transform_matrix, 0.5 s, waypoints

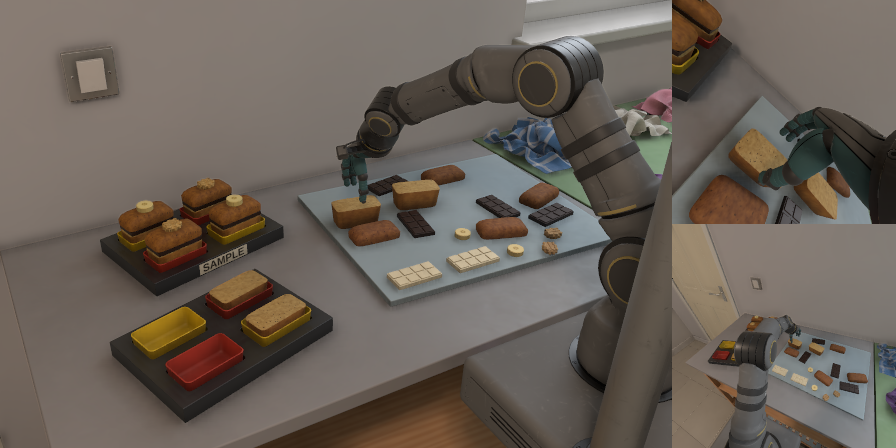R 611 110 83, 0 0 -100, 99 -15 0, 56, tips 12 5 105, 18 73 105, 4 74 105. Base. Camera -397 692 693, 76 -41 -51, -47 -88 1
matrix: 0.153 0.988 -0.003 0.611 0.988 -0.153 0.001 0.110 0.000 -0.003 -1.000 0.083; gripper: 0.056; thumb: 0.012 0.005 0.105; index: 0.018 0.073 0.105; middle: 0.004 0.074 0.105
base: 0.000 0.000 0.000

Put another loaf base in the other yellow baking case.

matrix: 0.153 0.988 -0.002 0.611 0.988 -0.153 0.001 0.111 0.000 -0.002 -1.000 0.062; middle: 0.004 0.073 0.106
